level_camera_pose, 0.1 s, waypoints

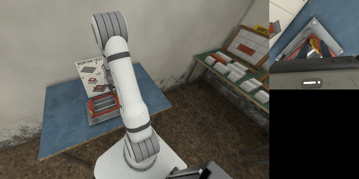R -159 677 549, 0 100 -1, 96 0 -27, 34. Base. Head -40 50. Camera 772, 0 76 65, 100 0 0
R460669387500600499596500473034 B500500500 E500500

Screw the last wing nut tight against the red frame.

R460666387500600499597500474034 E501500
